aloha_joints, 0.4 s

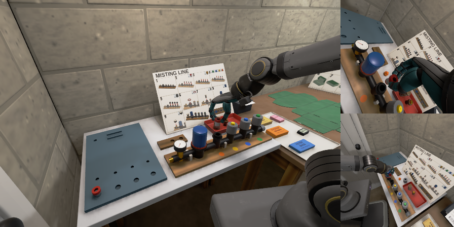R joints -51 -23 -39 135 6 29 -32, 380 102 981, 0 1 -100, 79 62 1, 18, tips 13 24 104, 20 55 105, 5 55 105. Torso joints 504. Camera -81 320 1283, 86 -8 -50, -11 -99 -3
[-0.891, -0.398, -0.686, 2.364, 0.103, 0.509, -0.565, 0.22, 0.013, 0.024, 0.104, 0.020, 0.055, 0.105, 0.005, 0.055, 0.105, 0.504]

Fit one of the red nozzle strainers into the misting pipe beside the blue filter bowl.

[-0.974, -0.352, -0.825, 2.409, 0.172, 0.416, -0.691, 0.04, 0.013, 0.034, 0.102, 0.019, 0.049, 0.104, 0.005, 0.049, 0.103, 0.505]
